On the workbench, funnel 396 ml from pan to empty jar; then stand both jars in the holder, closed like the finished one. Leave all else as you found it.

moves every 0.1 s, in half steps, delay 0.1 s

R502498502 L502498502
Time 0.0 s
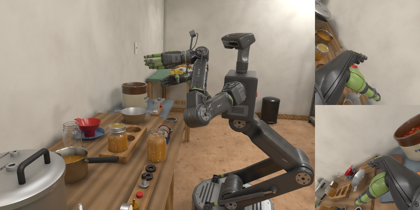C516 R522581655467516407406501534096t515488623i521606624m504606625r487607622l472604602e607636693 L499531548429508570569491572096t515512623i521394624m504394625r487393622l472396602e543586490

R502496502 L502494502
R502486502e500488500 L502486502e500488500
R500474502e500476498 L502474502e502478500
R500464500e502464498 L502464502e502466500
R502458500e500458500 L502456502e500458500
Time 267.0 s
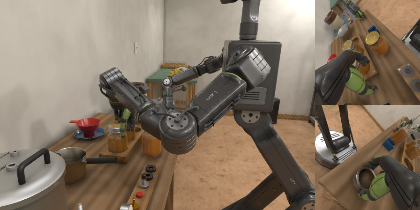C516 R522627594500600499507499400066t515507624i524588625m505588625r490540563l479540556e585549620 L474591461498599489480489403067t515494625i524412625m507413625r490460566l478461560e515564392

Rt502537493r500500497l500500498
Rt502534494i498481498m501482497r500500497l500500498
Rt501531496i498483499m501483498l500500498
Rt501529496i498484499m500484498r500501497l500501498
Rt501527497i498486499m500486498l500501498
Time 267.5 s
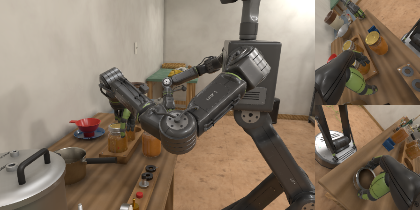C516 R522627594500600499507499400066t515506624i524587625m506587625r490540559l479540553e585549620 L474591461498599489480489403067t515494625i524412625m507413625r490460566l478461560e515564392

Rt501526497
R502486498t501525497i499487499m501487498r500501499l500501499
R502464496t501528497i499485500m501485498
R497440484500498500500t501531496i499484499m500484497r499501499
R490422460500492500500i498484499r499501499
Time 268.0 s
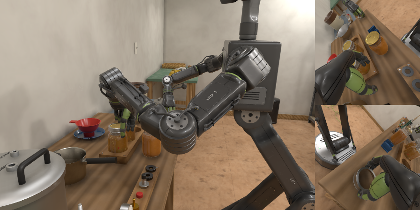C516 R522622594500600500507500400066t515506624i524587625m507587625r490542557l478541551e585547620 L474591461498599489480489403067t515494625i524412625m507413625r490460566l478461560e515564392

R485412439500486500500t502533495i498483499m500483497
R482406423500484500500
R480408413500482500500r500501500
R479414405500480500500
R477422399500478500500e429502484
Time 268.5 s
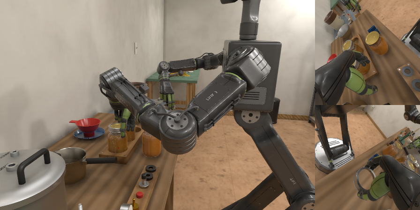C516 R517599575500600500521500402066t514506624i524587625m506587625r490543556l478541551e581544620 L474591460498599489480489403067t515494625i524412625m507413625r490460566l478461560e515564392

R475432393500478500500e417502476
R474440389500478498500e404504465
R474448385498476498500e398506453
R474456381498474500500t503532496i498484499m500484498e395504441
R472466379500474500500e394504427
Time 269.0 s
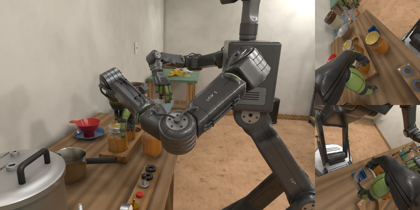C516 R510582546500600500542500409066t515506624i524587625m506587625r490543556l478541551e557545613 L474591460498599489480489403067t515494625i524412625m507413625r490460566l478461560e515564392

R472476379500474500500e398502415
R472486377498474500500e405498407
R472500377498474502500
R474518379498474502500
R476532391500476502500
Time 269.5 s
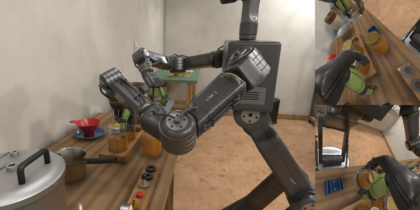C516 R502578515501600500561500421066t515506624i524587625m506587625r490543556l478541551e530545589 L474591460498599489480489403067t515494625i524412625m507413625r490460566l478461560e515564392

R479542407500480502500
R484540429498484500500
R489532450498488500500
R495518472498494502500
R499506490e495496488
